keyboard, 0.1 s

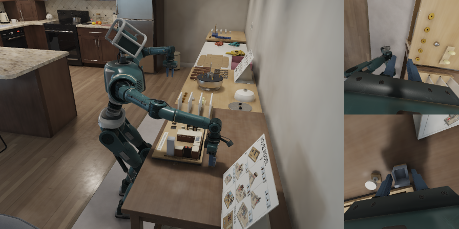R 219 819 1079, 0 100 1, -30 1 -95, 52. L -8 667 2000, -1 100 1, 96 1 -27, 30. Base. Camera 855, 1 46 89, 100 -1 0

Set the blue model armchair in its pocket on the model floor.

R> x6
